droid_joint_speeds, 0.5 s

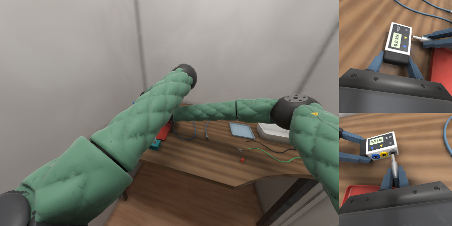R joints 97 -4 -109 87 45 -61 -89, 813 354 20, 71 26 -65, 35 -94 0, 16. L joints 106 -6 124 82 99 98 -141, 871 463 22, 26 -69 -67, -94 -35 0, 60. Torso joints 508. Camera 138 43 495, 78 40 -49, 45 -89 0

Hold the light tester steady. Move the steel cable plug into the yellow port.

[-0.01, -0.07, 0.01, -0.05, 0.01, -0.03, 0.01, 1.00, 0.00, 0.00, 0.00, 0.01, 0.00, 0.00, 0.00, 0.55, 0.000]
